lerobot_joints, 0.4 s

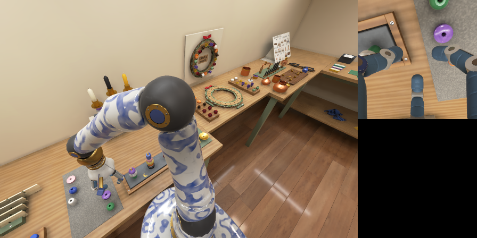R joints 15 15 51 122 -16 49 0, 369 181 96, 1 -1 -100, 70 72 0, 43, tips 0 -30 146, 26 15 146, -26 15 147. Torso joints 433. Base. Camera 6 101 682, 58 -43 -69, -60 -80 0
{"j1.pos": 15.0, "j2.pos": 14.9, "j3.pos": 50.9, "j4.pos": 122.5, "j5.pos": -16.0, "j6.pos": 49.0, "j7.pos": -0.2, "grip.pos": 30, "thumb_x.pos": 0.0, "thumb_y.pos": -29.5, "thumb_z.pos": 146.5, "index_x.pos": 25.7, "index_y.pos": 14.8, "index_z.pos": 146.4, "middle_x.pos": -25.8, "middle_y.pos": 14.9, "middle_z.pos": 146.7, "t1.pos": 433.4, "forward.pos": 0.0, "left.pos": 0.0, "turn_left.pos": 0.0}

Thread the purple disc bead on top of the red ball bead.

{"j1.pos": 2.9, "j2.pos": 23.1, "j3.pos": 46.5, "j4.pos": 119.4, "j5.pos": -23.2, "j6.pos": 45.8, "j7.pos": 15.3, "grip.pos": 31, "thumb_x.pos": 0.0, "thumb_y.pos": -29.6, "thumb_z.pos": 146.5, "index_x.pos": 25.6, "index_y.pos": 15.0, "index_z.pos": 146.4, "middle_x.pos": -25.8, "middle_y.pos": 14.5, "middle_z.pos": 146.6, "t1.pos": 433.5, "forward.pos": -0.1, "left.pos": 0.1, "turn_left.pos": 0.0}
